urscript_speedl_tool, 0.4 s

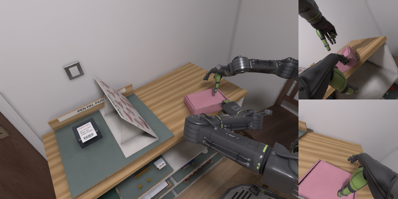R 279 644 823, -29 96 1, -23 -8 97, 96, tips 14 -9 123, 24 103 125, 6 103 125, -10 40 66, -21 39 59. L 356 754 690, -6 90 43, 25 43 -87, 83, tips 15 2 124, 24 -96 125, 6 -96 125, -10 -40 66, -21 -39 60. Base. Camera 785, -8 66 75, 99 12 0

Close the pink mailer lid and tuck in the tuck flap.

speedl(in_tool([-0.001, 0.001, -0.005, 0.00, 0.00, 0.00]), a=5) # right
rq_move(0) # right
set_thumb([0.003, 0.000, 0.000]) # right
set_index([0.000, 0.000, 0.000]) # right
set_middle([0.000, 0.000, 0.000]) # right
set_ring([0.000, 0.000, 0.000]) # right
set_little([0.000, 0.000, 0.000]) # right
speedl(in_tool([0.038, -0.064, 0.032, 0.01, -0.13, -0.27]), a=5) # left
rq_move(32) # left
set_thumb([0.000, 0.000, 0.000]) # left
set_index([0.000, 0.000, 0.000]) # left
set_middle([0.000, 0.000, 0.000]) # left
set_ring([0.000, 0.000, 0.000]) # left
set_little([0.000, 0.000, 0.000]) # left
set_base([0.000, 0.000, 0.000])
